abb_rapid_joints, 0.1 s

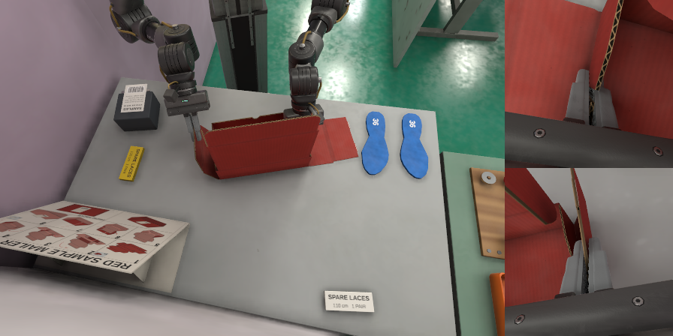R joints -4 14 -39 118 49 -65 -8, 451 -189 131, 67 1 -74, -1 -100 -2, 3. L joints 2 5 -35 93 26 -68 10, 468 129 19, 44 0 -90, 0 -100 1, 3. Torso joints 916. Base. Camera 866 -50 798, -40 1 -92, 15 99 -6
T_ROB_R: MoveAbsJ [-4.2,14.3,-39.3,118.4,49.1,-65.1,-7.9], vmax, fine, tool0;
T_ROB_R: g_MoveTo 3.0;
T_ROB_L: MoveAbsJ [2.2,4.8,-34.7,92.6,25.9,-68.3,10.0], vmax, fine, tool0;
T_ROB_L: g_MoveTo 2.8;
Set_torso [916.2];
Set_base [0.0,0.0,0.0];

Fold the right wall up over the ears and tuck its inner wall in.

T_ROB_R: MoveAbsJ [-4.0,11.7,-41.4,118.2,51.4,-63.0,-10.7], vmax, fine, tool0;
T_ROB_R: g_MoveTo 0.1;
T_ROB_L: MoveAbsJ [2.6,4.6,-36.0,90.5,27.3,-66.6,10.7], vmax, fine, tool0;
T_ROB_L: g_MoveTo 0.0;
Set_torso [914.9];
